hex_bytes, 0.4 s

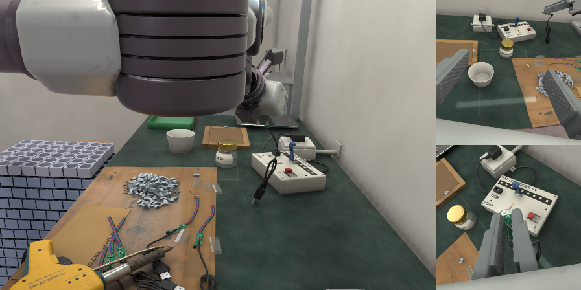R 114 179 704, 42 59 69, 85 0 -52, 11. L -228 105 906, 91 38 -18, -24 10 -97, 104. Camera 333, 1 31 95, 100 -3 0

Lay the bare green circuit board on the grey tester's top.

741796C1976F80786AEC77FD7FA8027FF800800000
